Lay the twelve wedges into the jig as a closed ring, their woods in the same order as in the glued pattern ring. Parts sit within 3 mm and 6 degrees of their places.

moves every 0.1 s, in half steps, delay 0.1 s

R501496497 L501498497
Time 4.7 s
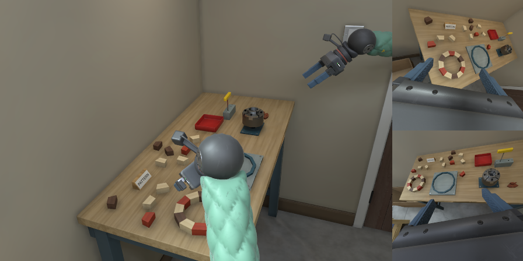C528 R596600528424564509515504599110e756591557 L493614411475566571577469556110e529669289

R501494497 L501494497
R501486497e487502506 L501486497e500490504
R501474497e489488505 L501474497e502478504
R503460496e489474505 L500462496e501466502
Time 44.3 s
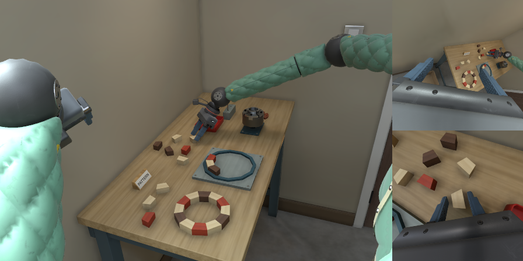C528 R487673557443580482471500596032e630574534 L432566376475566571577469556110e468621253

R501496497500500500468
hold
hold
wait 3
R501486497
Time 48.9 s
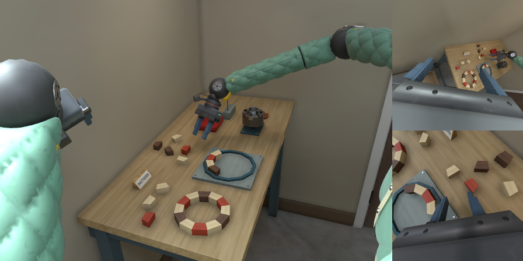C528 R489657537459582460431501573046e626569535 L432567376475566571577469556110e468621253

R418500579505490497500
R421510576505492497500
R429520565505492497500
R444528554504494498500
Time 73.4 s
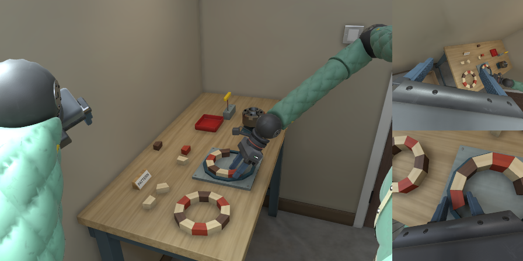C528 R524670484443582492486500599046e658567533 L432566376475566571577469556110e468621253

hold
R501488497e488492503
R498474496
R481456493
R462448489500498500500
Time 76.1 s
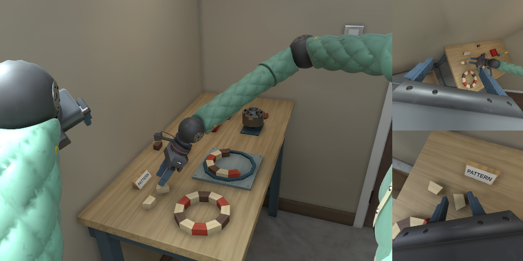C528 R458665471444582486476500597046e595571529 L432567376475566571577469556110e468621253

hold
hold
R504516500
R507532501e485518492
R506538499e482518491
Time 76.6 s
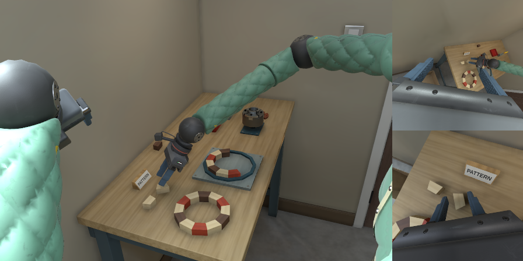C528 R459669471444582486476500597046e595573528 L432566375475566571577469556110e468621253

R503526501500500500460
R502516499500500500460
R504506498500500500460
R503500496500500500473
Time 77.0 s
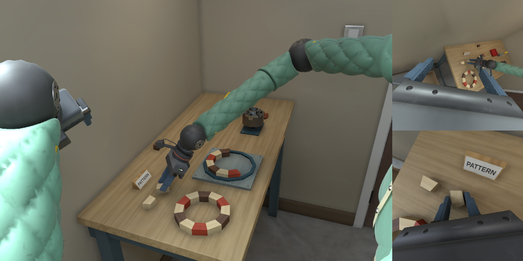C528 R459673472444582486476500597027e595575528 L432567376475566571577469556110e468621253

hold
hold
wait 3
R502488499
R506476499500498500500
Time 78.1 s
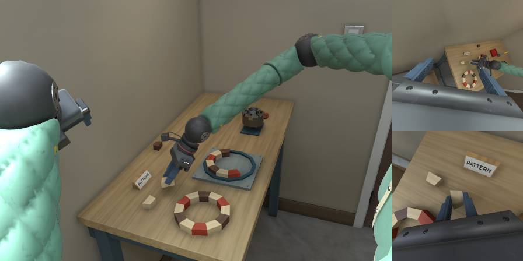C528 R468664474445582484471500596027e605568532 L432567376475566571577469556110e468621253

R613468523500482500500
R617474526500480500500
R617480526499480498500
R616484524499480498500e596472507
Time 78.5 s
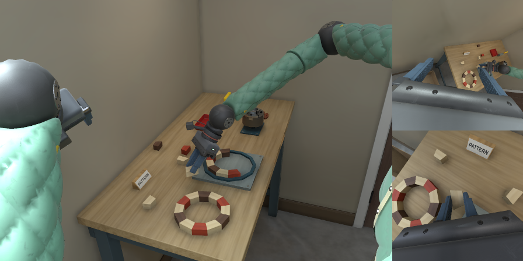C528 R494658480448582476457500590027e627561536 L432566376475566571577469556110e468621253

R618488524500480500500e601474503
R619492525500480500500
R621498526500480500500
R615502523499480498500
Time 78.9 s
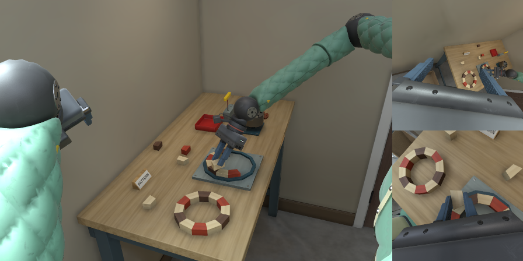C528 R515657485451582470447499585027e651557535 L432566376475566571577469556110e468621253

R601512521499484498500
R578518516500488500500
R552522511500492500500
R526520503500494500500
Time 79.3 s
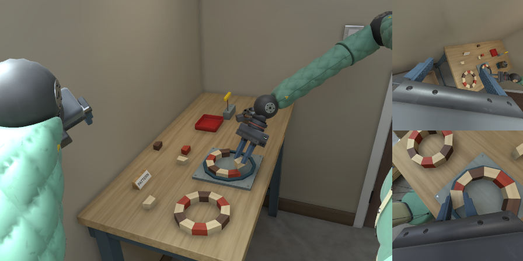C528 R532661488454582465439500579027e667557532 L432566376475566571577469556110e468621253

hold
R503502496
hold
hold
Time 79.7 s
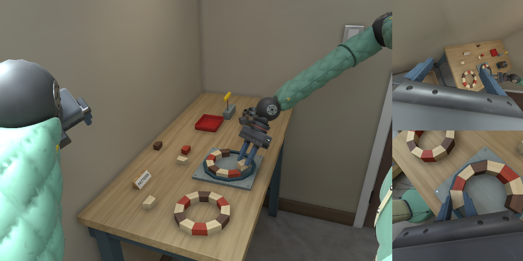C528 R534662489455582464438500578027e667557532 L432567376475566571577469556110e468621253

hold
hold
R498496496
hold
R498496496
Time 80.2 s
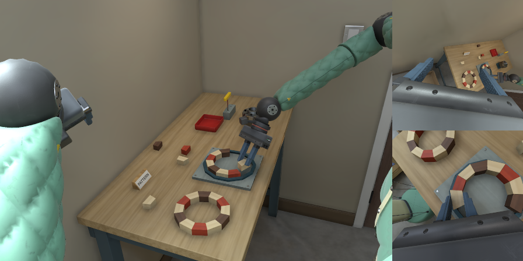C528 R533662489455582464438500578027e667557532 L432566376475566571577469556110e468621253

hold
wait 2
R502498499500502500500
R502502499
R502508499
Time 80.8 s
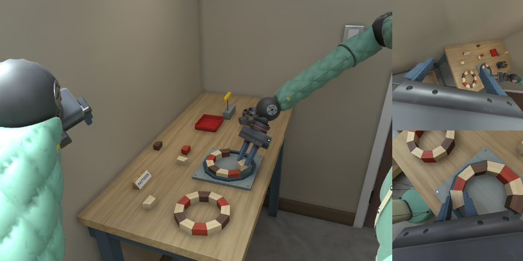C528 R533662489454582465439500579027e667557532 L432566376475566571577469556110e468621253

R501514497
R500520496e472502507
R499526494
R499520494
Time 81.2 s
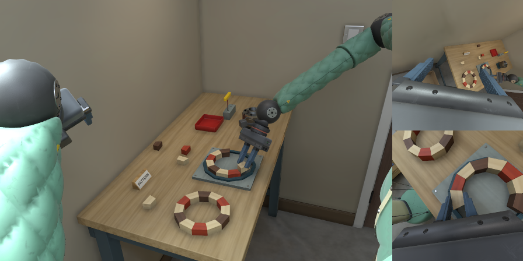C528 R533667489454582465439500579027e664558533 L432566376475566571577469556110e468621253

R501514493500500500519
hold
R501500497
R501498497
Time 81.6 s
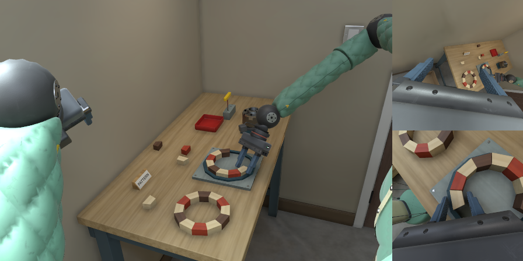C528 R533670488454582465439500579046e663558533 L432566376475566571577469556110e468621253

hold
hold
R501486497
R498474496
R482458491502498499500
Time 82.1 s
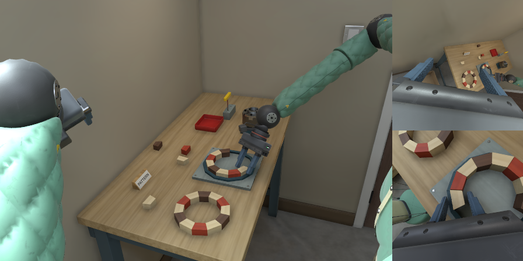C528 R533668488454582465439500579046e664558533 L432566376475566571577469556110e468621253

R462450481502494499500
R435456467500490500500
R417468460500486500500
R406478456500486500500e383506514
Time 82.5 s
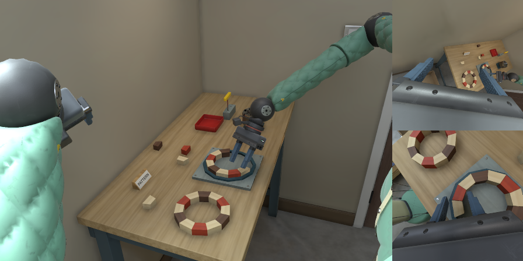C528 R524660484456582463435500576046e653558535 L432566376475566571577469556110e468621253

R402482454500484500500e375502511
R404486453500484500500
R405488454500486500500
R407490454500486500500
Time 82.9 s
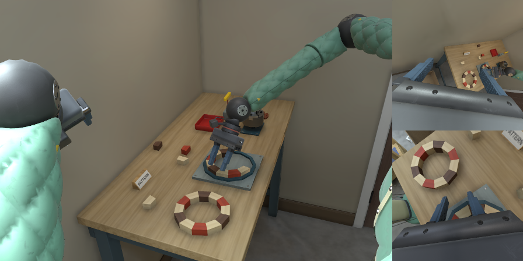C528 R503658475461582458427500568046e630558536 L432567376475566571577469556110e468621253

R408492455501486502500
R405496454501484502500e379518483
R404498457500484500500e381520477
R403502455500486500500e378520472
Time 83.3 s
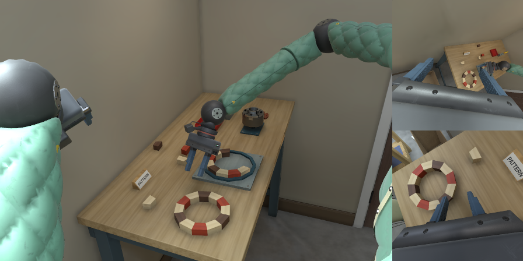C528 R483657466466582454420500559046e607561533 L432566376475566571577469556110e468621253

R406504456500486500500
R405508454501486502500
R409510457501486502500
R419518461501486502500
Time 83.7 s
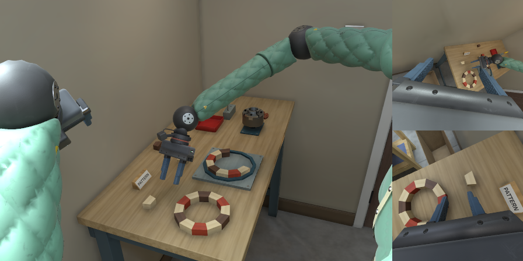C528 R463659457471582451414500551046e586566526 L432567376475566571577469556110e468621253

R432522468500488500500
R457524480
R478518491501498502500
R496510497
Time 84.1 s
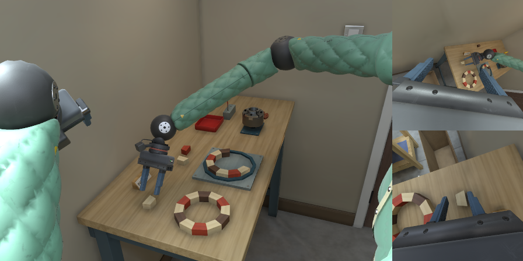C528 R451664451475582449411501545046e575571521 L432567375475566571577469556110e468621253

R503502501
hold
hold
hold
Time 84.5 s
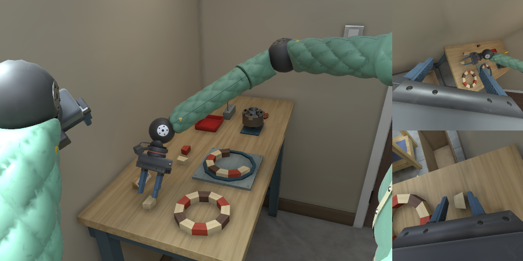C528 R450665451474582449410500545046e575571520 L432566375475566571577469556110e468621253

hold
R504498503
R504498505
hold
hold
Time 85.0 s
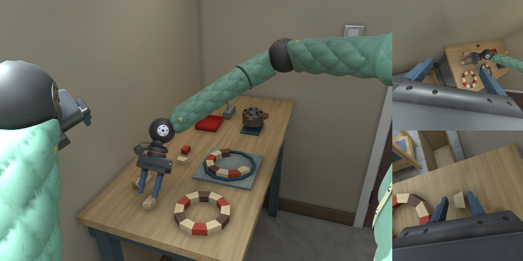C528 R450665452474582449410500545046e575572521 L432566375475566571577469556110e468621253

hold
R505514502500498500500
R507532501e485524487
R507538501500498500500
R503526501500498500460
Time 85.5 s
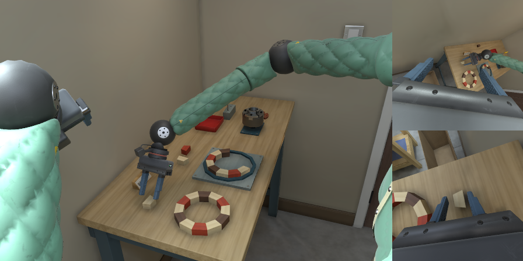C528 R451669452475582449410500544046e574574520 L432566375475566571577469556110e468621253

R502516499500500500460
R502506499500500500460
R503498501500500500460
hold
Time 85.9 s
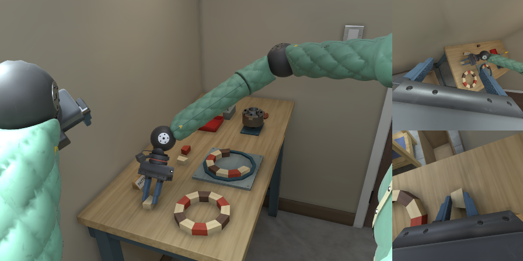C528 R451673452476582448410500543027e574575519 L432567375475566571577469556110e468621253

hold
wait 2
R502486499
R505474502500502500500
R520462515500510500500
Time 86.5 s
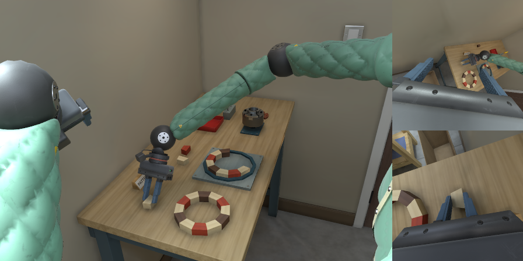C528 R451670452475582449410501544027e575574520 L432567375475566571577469556110e468621253

R540458532500520500500
R556460548499530503500
R568466558498536501500
R571474561500538500500e573460532
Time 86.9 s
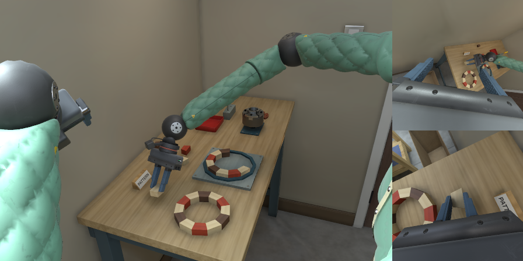C528 R463663462464582455422500563027e589566527 L432566375475566571577469556110e468621253

R572478563500540500500e571454528
R571482561500540500500e574462525
R571484561500540500500
R571484561500540500500
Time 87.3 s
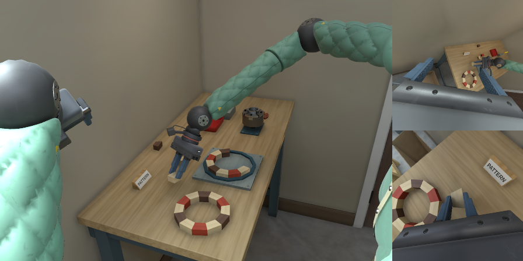C528 R475660474454582466440500580027e606557533 L432566376475566571577469556110e468621253

R573486560500540500500
R573490560499540498500
R571490561499540498500
R574490562500540500500e584506504
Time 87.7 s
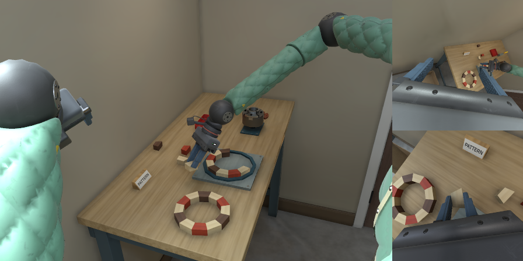C528 R492657488445582482469501595027e627555536 L432566376475566571577469556110e468621253

R575492559500540500500e582508501
R576494561502540499500e579508498
R574496562502540499500
R574498562500540500500
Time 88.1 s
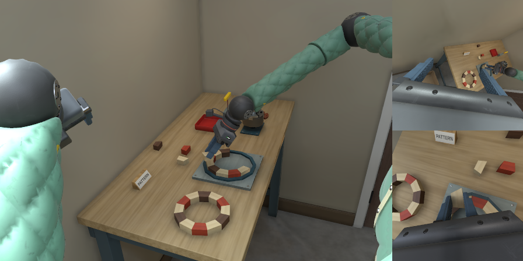C528 R505657500443582496493500600027e646557536 L432566376475566571577469556110e468621253

R577500563500540500500
R576502561500540500500
R572506559500540500500e553500490
R565512553500536500500
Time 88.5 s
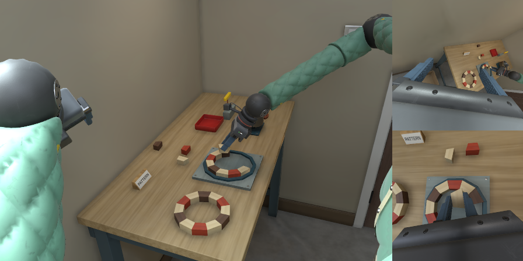C528 R521658513444582512522501598027e663558533 L432566376475566571577469556110e468621253

R554514543502530499500
R537518527502520499500
R520516515
R507508505500504500500
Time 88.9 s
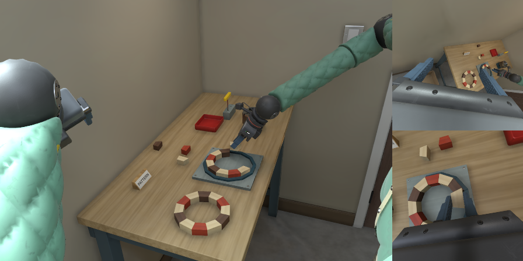C528 R529662520447582521537500593027e669559531 L432566376475566571577469556110e468621253

hold
R501496497
hold
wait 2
R500496496
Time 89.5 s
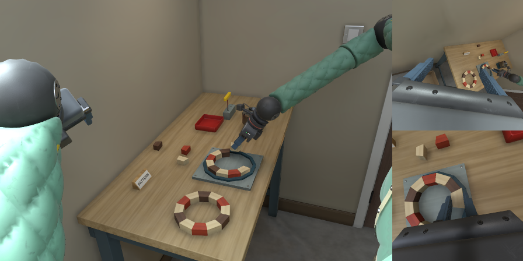C528 R529662520447582521537500593027e669559531 L432566376475566571577469556110e468621253

R499496494
R499496494
hold
hold
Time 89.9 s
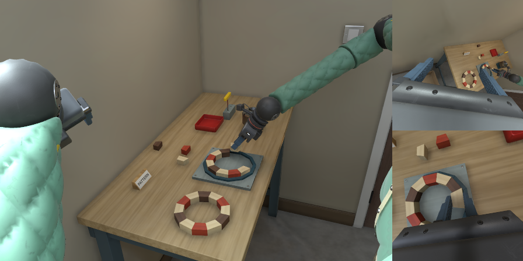C528 R529662520447582521537500593027e668559531 L432566376475566571577469556110e468621253

R499506498
R499518498
R497526499
R497528499
R498522501
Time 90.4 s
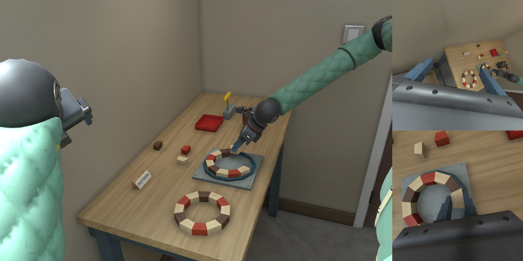C528 R528668520447582521537500593027e666561532 L432566376475566571577469556110e468621253

R501512502500500500519
R502504499
R501500497
hold
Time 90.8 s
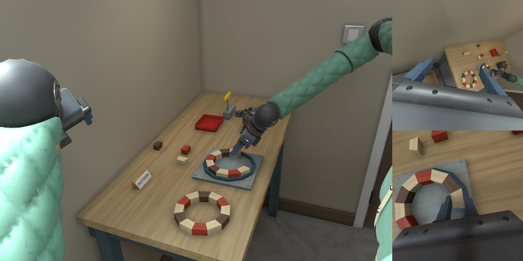C528 R528670521447582521537501593046e665562532 L432566376475566571577469556110e468621253

R501498497
hold
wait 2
R501486497
R497472499
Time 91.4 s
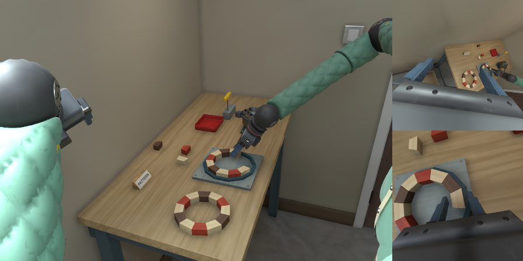C528 R528669521447582521537500593046e665562532 L432566376475566571577469556110e468621253

R484458503500508500500e480492505
R465452510500518500500e460492510
R441456520503528501500e429502514
R424468525503536501500e408514515
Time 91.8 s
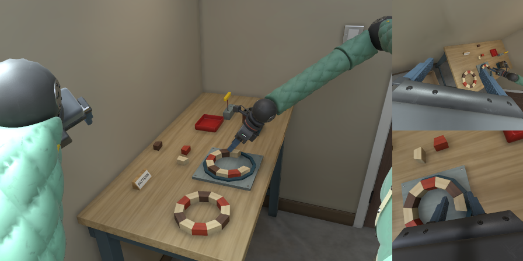C528 R523662522448582525544501590046e660560533 L432566376475566571577469556110e468621253

R414476528501540502500e389520513
R414482528501542502500e387522510
R415484527503542501500e381518506
R416486524503542501500
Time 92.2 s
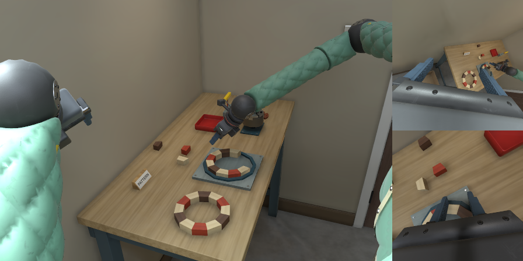C528 R506658529457581539568501573046e640563535 L432567376475566571577469556110e468621253

R416488524503540501500
R417492526503540501500
R417494526503542501500e375524484
R415494525503542501500e372520479
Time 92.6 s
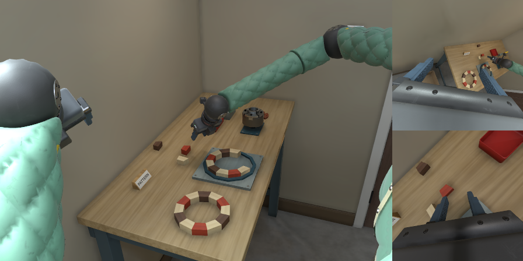C528 R488657535470581551586500551046e617568534 L432566376475566571577469556110e468621253

R417496526503540501500e372520473
R419500525503540501500e375524466
R417500526503542501500e369528458
R420502523503542501500e370530451
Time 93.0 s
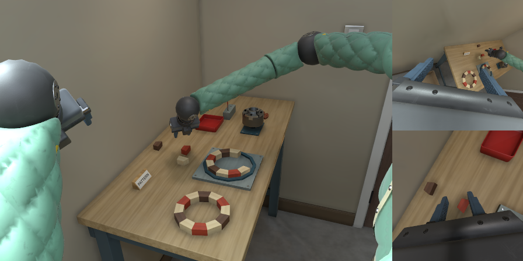C528 R471657540486580558597500523046e594571528 L432567376475566571577469556110e468621253

R420506523503540501500e370532442
R423510524503538501500e371532435
R430516520503534501500
R443520516503528501500
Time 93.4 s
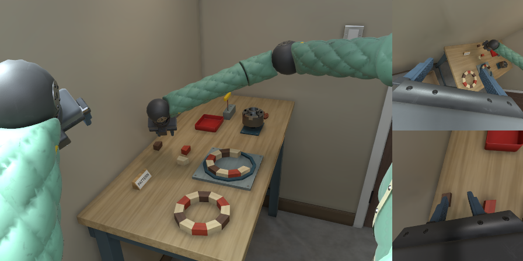C528 R454660545503579561600500495046e571576517 L432567376475566571577469556110e468621253

R465520510500520500500
R484518508500512500500
R498510505
hold
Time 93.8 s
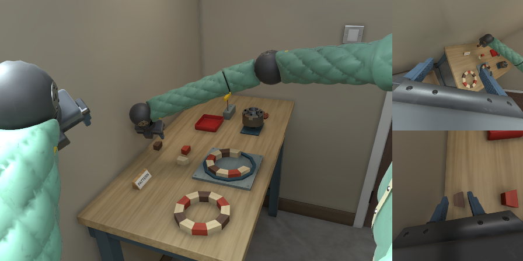C528 R447664547512579560598499482046e562579511 L432567375475566571577469556110e468621253

hold
hold
hold
hold
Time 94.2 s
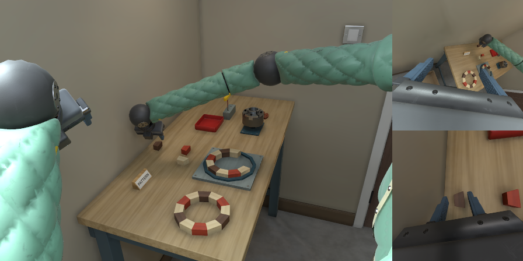C528 R447665547511579560598500482046e562580511 L432566375475566571577469556110e468621253

R505498502
R506498504
hold
hold
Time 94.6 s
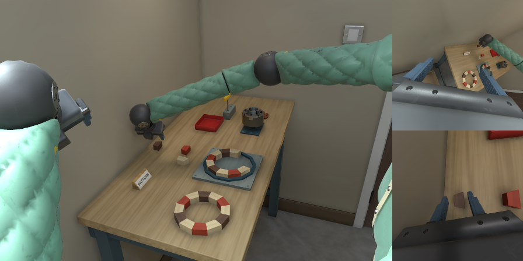C528 R447665548511579560598500482046e562580511 L432566375475566571577469556110e468621253

hold
R504510498500498500500
R505524497
R506530499
R504524500
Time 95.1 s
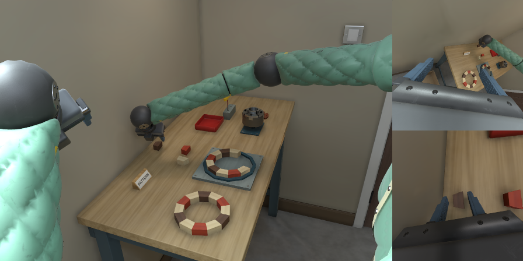C528 R447668548511579561599500483046e562582510 L432567375475566571577469556110e468621253

R504518500
R504514498501500502460
R502508499501500502460
R502502499500500500460
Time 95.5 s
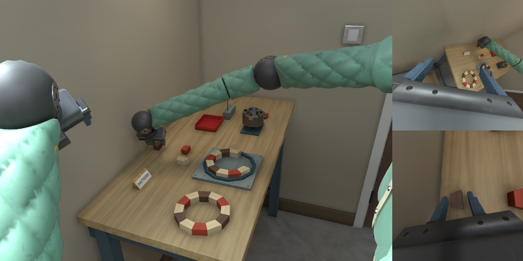C528 R447673548510579561599500483027e562584510 L432567375475566571577469556110e468621253

R503498501500500500473
hold
hold
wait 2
R502488499
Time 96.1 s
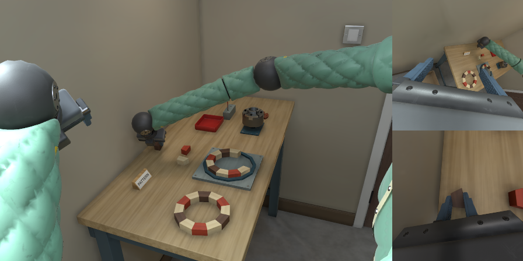C528 R447673548510579561599500483027e561584509 L432567375475566571577469556110e468621253

R505476497
R525460488
R551456476500502500500
R574458465498506501500
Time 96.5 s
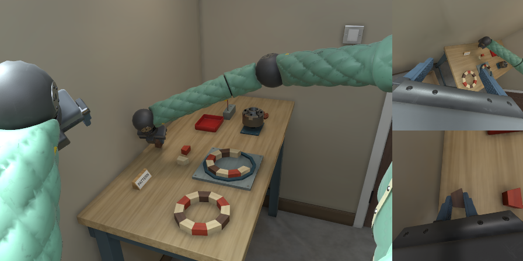C528 R452666545510578561599500483027e567580514 L432567376475566571577469556110e468621253

R588466456498508501500
R597472453499508498500e560488533
R597478452499506498500e556490529
R599482448499506498500e557494526
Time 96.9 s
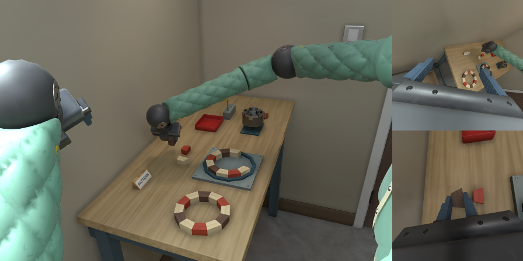C528 R470661536513579560598501479027e582576523 L432566375475566571577469556110e468621253

R598484449499508498500
R598486449499508498500
R598488449500508500500
R599490448500508500500
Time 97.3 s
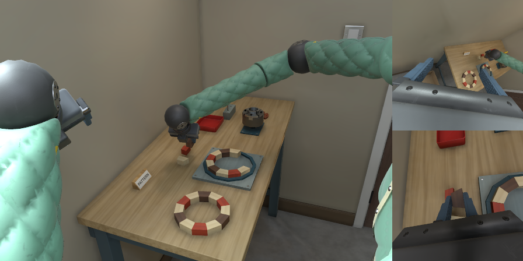C528 R490658525515579560597501474027e597576528 L432566376475566571577469556110e468621253

R599492448499508498500e551500513
R599494448499506498500e547500511
R597494447499506498500e549502510
R599496448499508498500e548504508
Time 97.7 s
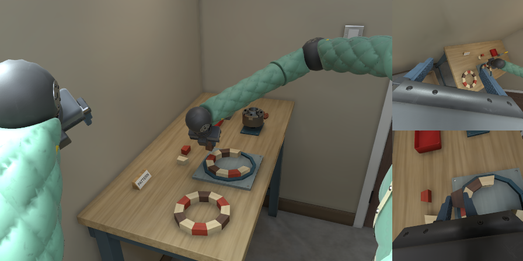C528 R509657514518579559595500470027e610575531 L432566376475566571577469556110e468621253

R598498449500508500500
R599504448500508500500
R595508448499508498500
R587512454499506498500e533510500
